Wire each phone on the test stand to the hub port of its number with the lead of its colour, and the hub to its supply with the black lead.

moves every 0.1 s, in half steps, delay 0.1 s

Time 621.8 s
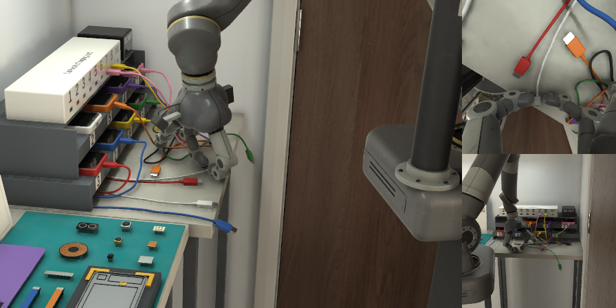C523 R498641559511598516441493581015t500480657i530625656m500518660r470619662e562505557

Rt500505500i500499501m500495500
R502502499499498498500i500500501
R501502497500496500500m500495500
R501502497500496500500t500504500i500499501m500495500
R502502499t500500499m500498499
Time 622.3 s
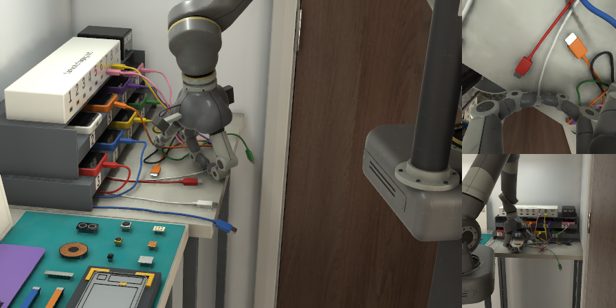C523 R499641559511598517439493579006t500484658i530626656m500513660r470619662e562505557

Rt500502499i500497502m500495497r500504497
Ri500498502m500494497r500503498
Ri500499501r500502499
R500500500
R500496500i500499501
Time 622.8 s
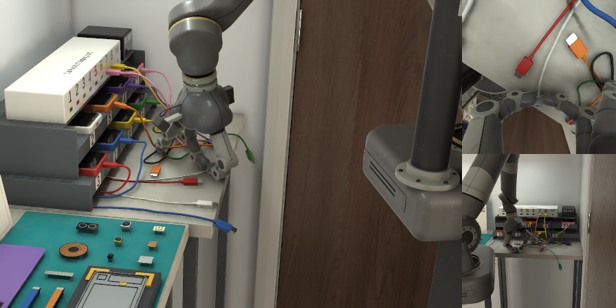C523 R498641559511598517439493579006t500484657i530622660m500513660r470620661e562505557

R500490500r500498502
R502482499503500498500t500503498m500494497r500496503
R501476497506500499500
R499472491510498501500t500505498i500498501m500493497r500498501
R501474490511498503500i500498502m500492496r500497502
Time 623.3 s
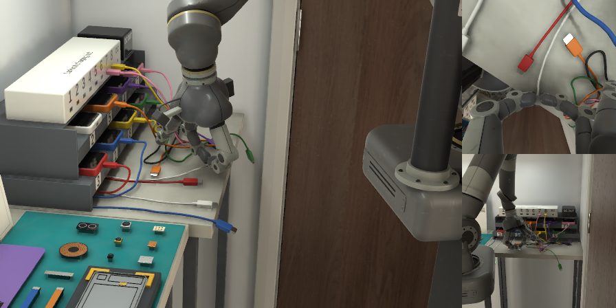C523 R499636558511597521439490579005t500484658i530620661m500512660r470616664e564503553

R502484492t500506497r500496503
Ri500495503m500491495
Rt500507496i500497503m500490494r500496503
Ri500497502m500489494r500497502
Rt500508496i500495504m500488494r500497502
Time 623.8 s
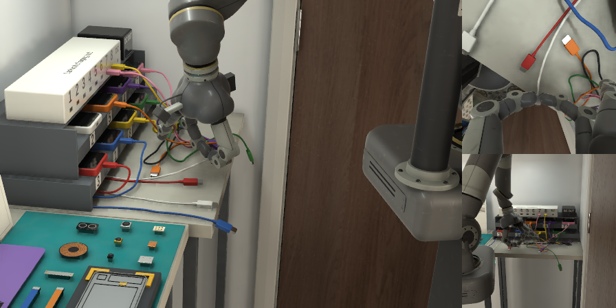C523 R499634557510597524439487578005t500484658i530615665m500512660r470612667e565501551

Rt500508495i500496503m500488493r500497502
Rt500509495i500496503m500487493r500497502
Rm500486492r500497502
R500500500
R501494497503496501500t500510494i500499501m500485491r500497502
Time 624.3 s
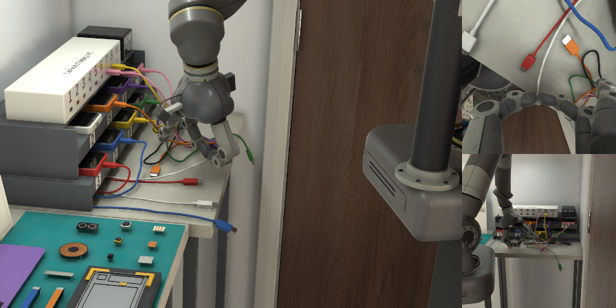C523 R499634557510597524439487578005t500484659i530611668m500511660r470608670e565501551

R501482494507490503500e512490490
R501470487509484504500t500511493m500483490r500497501
R503460482510476505500t500512493i500502499m500483489r500498501
R494456475509462511500i500501499m500482489r500497501
R487458468504448514500t500513492m500481488r500497502
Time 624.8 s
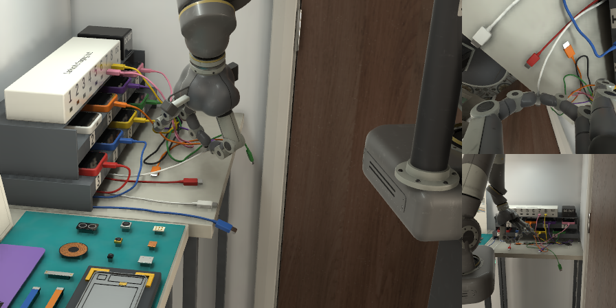C523 R498626553498595532425478562004t500484659i530611669m500511660r470604672e573495545

R480460468498438515500
R474464469495432515500i500502499m500480487r500497502
R471468473496428512500
R468472480497426507500t500514491i500502499m500479486r500497501
R467478485501426502500
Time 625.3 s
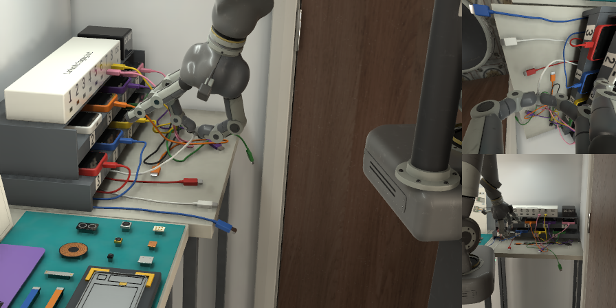C523 R490616545470594519405469505004t500484659i530610669m500511660r470600674e587489540

R466484491505426497500t500515490i500499501m500478485r500497501
R465488496510426496500i500499501m500477485r500497501e496516557
R462490500514428496500
R462496503517428497500
R456500502518428496500
